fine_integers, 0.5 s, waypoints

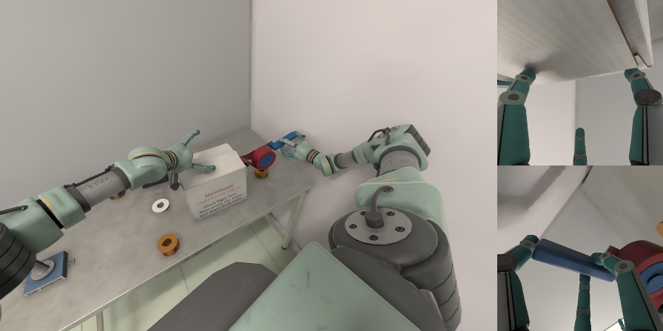R 514 -660 960, 99 -8 -10, 6 98 -20, 65, tips 0 -75 146, 19 17 149, -13 17 147. L 613 -262 1036, 46 -71 -54, 57 70 -43, 142, tips 0 81 147, 67 -43 147, -71 -41 147. Base. Head -41 43. Camera 87 -59 1483, 54 -48 -69, -66 -75 0
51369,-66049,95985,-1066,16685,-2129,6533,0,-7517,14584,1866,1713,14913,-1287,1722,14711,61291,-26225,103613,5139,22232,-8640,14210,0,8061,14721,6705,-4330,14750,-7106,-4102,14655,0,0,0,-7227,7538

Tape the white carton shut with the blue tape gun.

51391,-66036,95446,-947,16689,-2044,5009,100,-5871,14908,-1686,302,12709,1484,-284,12718,61292,-26225,102331,5103,22220,-8645,14210,0,8335,14609,7447,-3908,14587,-7109,-4104,14653,-10,-17,-5,-7231,7538
